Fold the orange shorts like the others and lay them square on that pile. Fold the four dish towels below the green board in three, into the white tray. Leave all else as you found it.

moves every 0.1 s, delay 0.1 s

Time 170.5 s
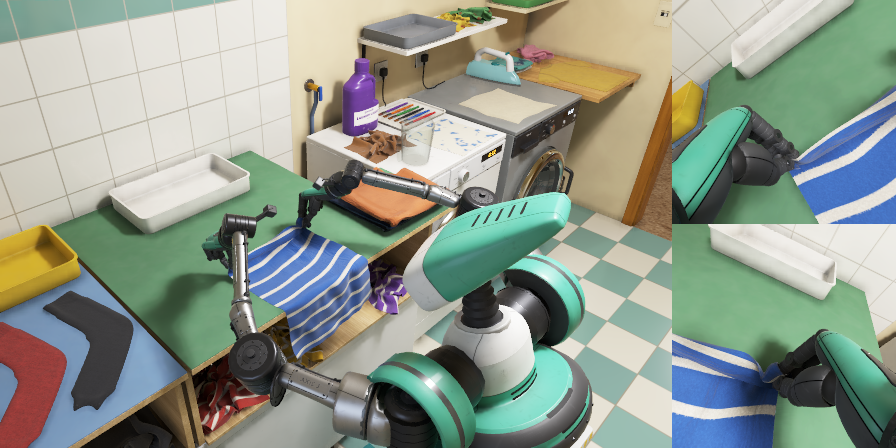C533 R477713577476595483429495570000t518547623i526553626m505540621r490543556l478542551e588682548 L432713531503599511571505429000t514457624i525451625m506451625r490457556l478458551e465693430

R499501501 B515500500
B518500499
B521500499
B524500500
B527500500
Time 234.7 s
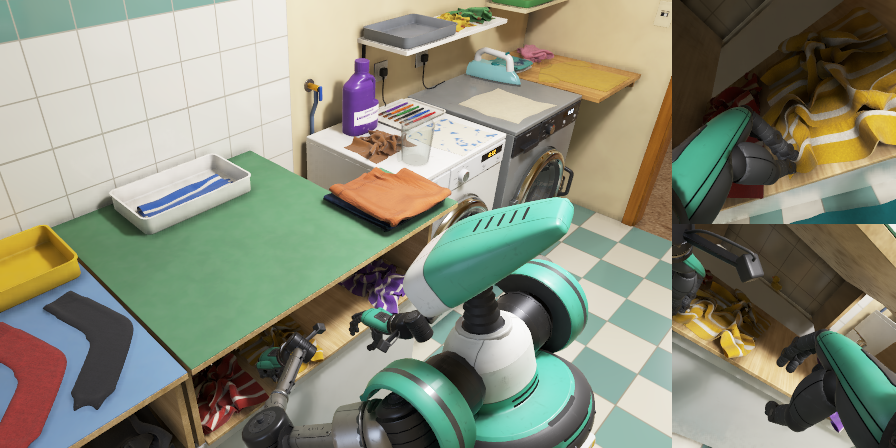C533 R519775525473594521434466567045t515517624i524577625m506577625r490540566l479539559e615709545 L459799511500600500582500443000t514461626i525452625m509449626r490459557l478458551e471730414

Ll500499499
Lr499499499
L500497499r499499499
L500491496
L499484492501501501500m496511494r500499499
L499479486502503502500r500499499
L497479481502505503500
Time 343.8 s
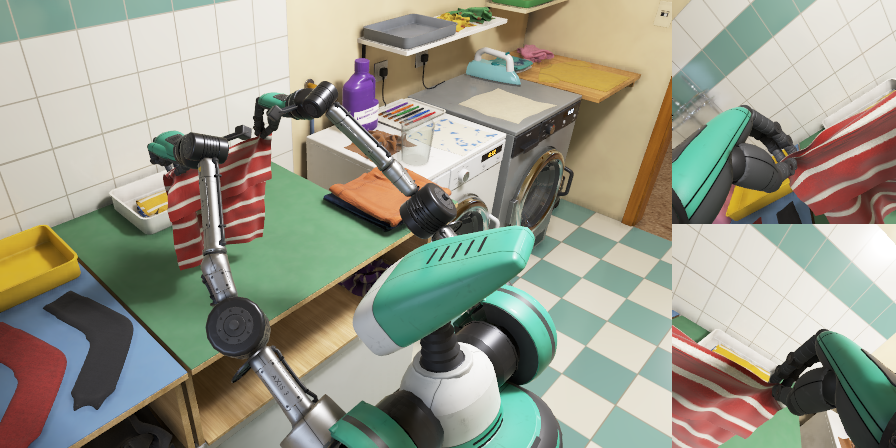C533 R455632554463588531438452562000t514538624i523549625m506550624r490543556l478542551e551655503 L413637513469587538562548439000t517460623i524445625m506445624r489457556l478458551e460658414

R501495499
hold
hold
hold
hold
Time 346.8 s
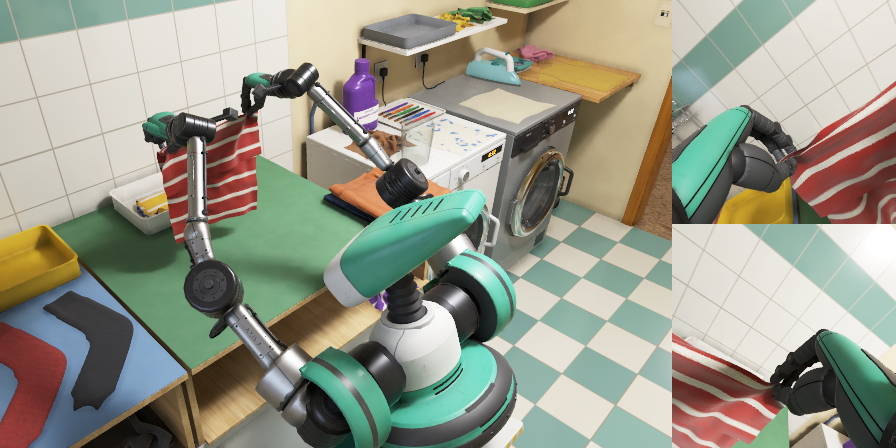C533 R442630587462587532439451562000t514538624i523549625m506550624r490543556l478542551e536655537 L400638545469587539561550439000t517460623i524445625m506445624r489457556l478458551e444659447

B535487499
B535486499
B534486499
B533487499
B533487499
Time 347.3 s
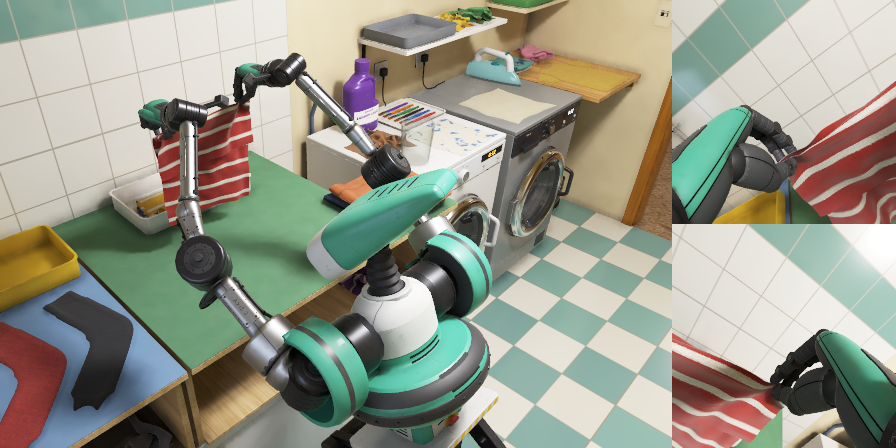C533 R434631606462587532439451562000t514538624i523549625m506550624r490543556l478542551e529655555 L392638565469587539561549438000t517460623i524445625m506445624r489457556l478458551e436659466

B532487500
B530488500
B529489499
B527489499
B525490499
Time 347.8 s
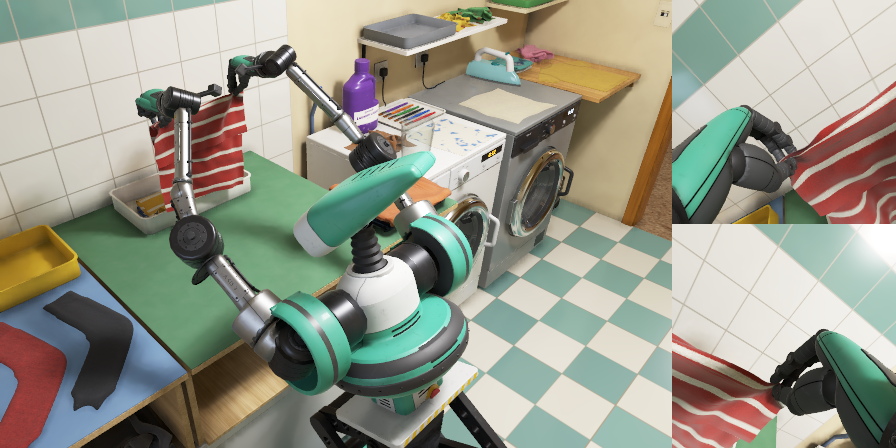C533 R427630623462587532439451562000t514538624i523549625m506550624r490543556l478542551e522655572 L385638582469587539561550438000t517460623i524445625m506445624r489457556l478458551e429659483

B523491499
B521492500
B518493500
B515494500
B512495499
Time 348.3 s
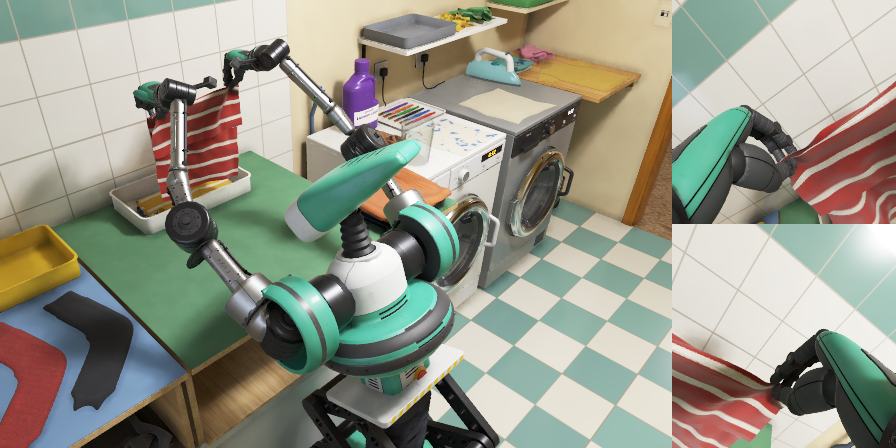C533 R422631634462587532439451562000t514538624i523549625m506550624r490543556l478542551e517655582 L380638593469587539561549438000t517460623i524445625m506445624r489457556l478458551e424659494

B509496500
B506498500
B503499500
hold
hold
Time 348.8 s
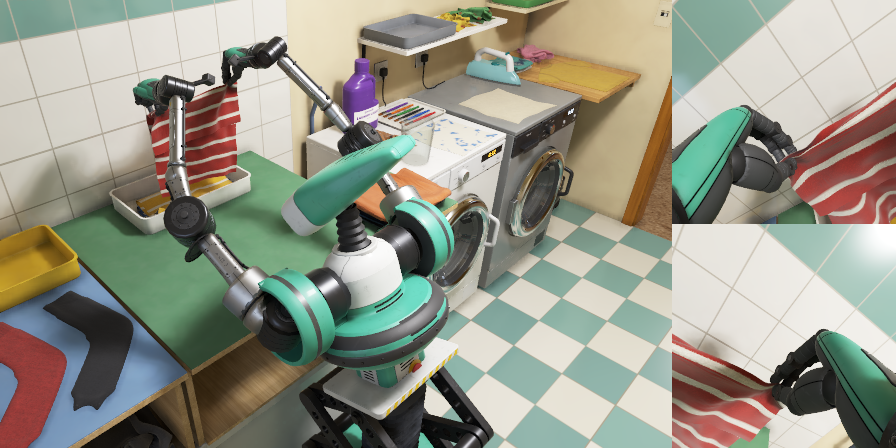C533 R421631638462587532439451562000t514538624i523549625m506550624r490543556l478542551e516655585 L379638597469587539561549438000t517460623i524445625m506445624r489457556l478458551e423659497

hold
hold
R500500500 L500500500
hold
hold
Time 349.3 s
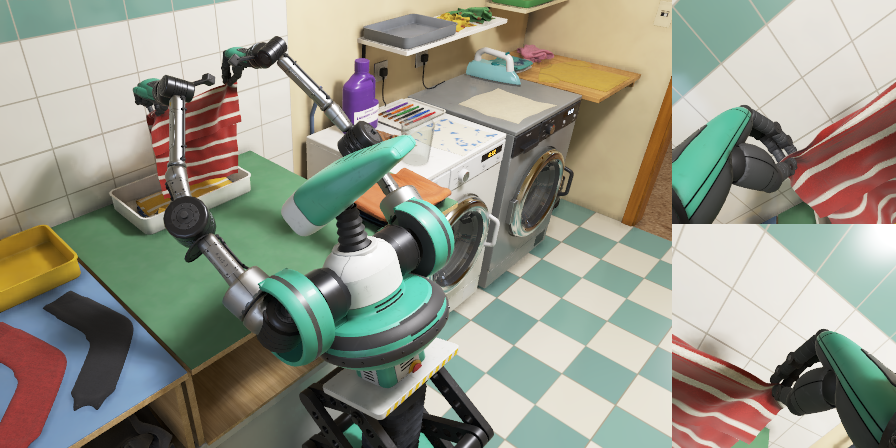C533 R421631638462587532439451562000t514538624i523549625m506550624r490543556l478542551e516655585 L379638597469587539561550438000t517460623i524445625m506445624r489457556l478458551e423659497

hold
hold
hold
hold
hold
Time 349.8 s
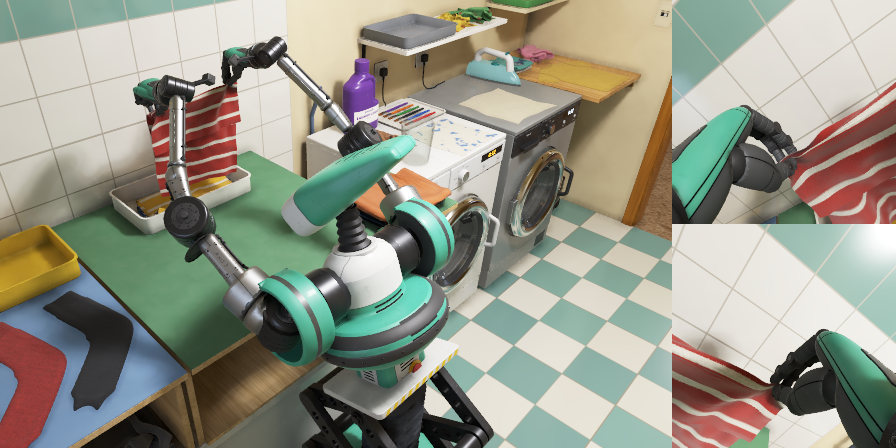C533 R421631638462587532439451562000t514538624i523549625m506550624r490543556l478542551e516655585 L379638597469587539561550438000t517460623i524445625m506445624r489457556l478458551e423659497

hold
hold
hold
hold
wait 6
R496502497 L496503496
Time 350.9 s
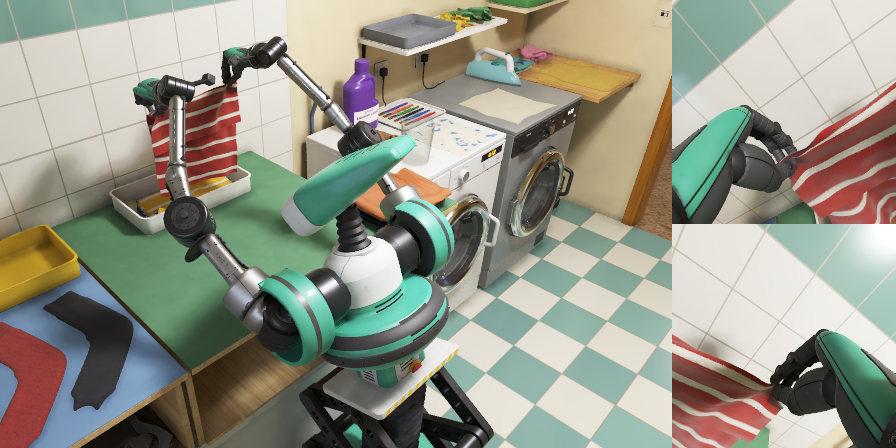C533 R421631638462587532439451562000t514538624i523549625m506550624r490543556l478542551e516655585 L379638597469587539561550438000t517460623i524445625m506445624r489457556l478458551e423659497

R492507495 L493507493
R490512494500499500500 L491512493500499500500
R491515496 L492515495
R495518499501499501500 L495518498
R498520502 L498520501501500501500
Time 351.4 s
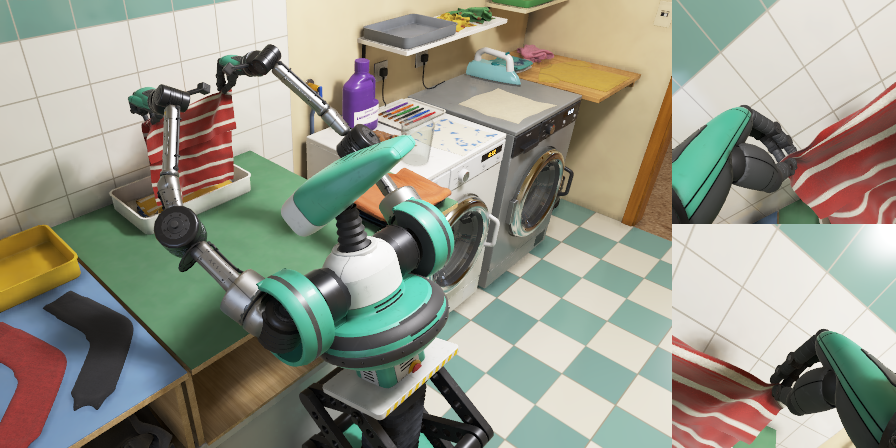C533 R416638636461586532439450561000t514538624i523549625m506550624r490543556l478542551e516660588 L375645594469587539561550439000t517460623i524445625m506445624r489457556l478458551e417665492

R498518504501500502500 L497519503502500502500
R495515505502500502500 L494516505502500502500
R492513508503500503500 L491513508503500502500
R489512511504500504500 L488512511504500503500
R489512512504500504500 L487513513503500504500
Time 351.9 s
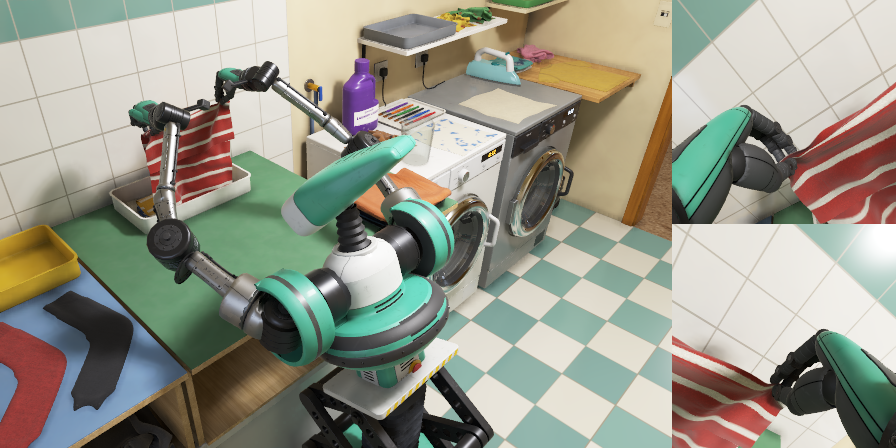C533 R413646640457583536441444559000t514538624i523549625m506550624r490543556l478542551e518666593 L371654598465583543559555441000t517460623i524445625m506445624r489457556l478458551e414672492

R489513512504500503500 L488513512503500504500
R490513511504500503500 L489513511504500504500
R491514510503500504500 L490513510504500504500
R491514509503500504500 L491515509504500503500e498509500
R491516510504500503500 L491515509504500503500e498508500
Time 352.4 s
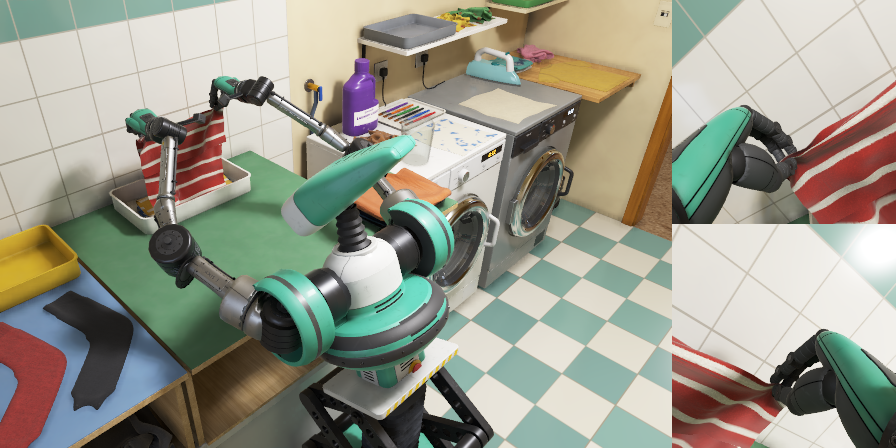C533 R406654646452578541445437555000t514538624i523549625m506550624r490543556l478542551e517672594 L365661605459578548555563445000t517460623i524445625m506445624r489457556l478458551e413677493

R491515509504500504500 L491515509504500504500
R492517510504500504500 L491517509503500504500
R492515510504500504500 L490516509503500503500
R491516509503500503500e498507500 L490515509504500503500
R491516509503500503500 L491515509504500504500
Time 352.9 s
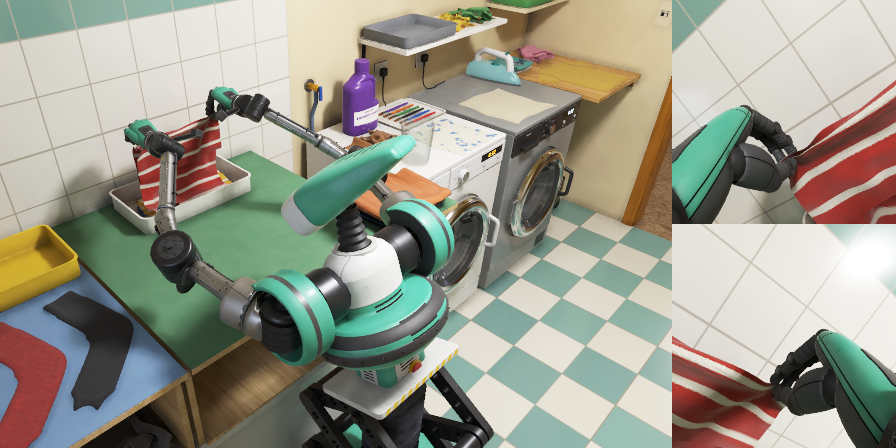C533 R401663652447571546450429550000t514538624i523549625m506550624r490543556l478542551e516678595 L359671611454571554550570450000t517460623i524445625m506445624r489457556l478458551e413682495

R491514509504500504500 L490516509504500504500
R491515510504500504500 L490515509504500504500
R491516510504500504500 L490515509504500504500
R491515510504500504500 L491515510504500504500
R491515510504500504500 L490515509504500504500
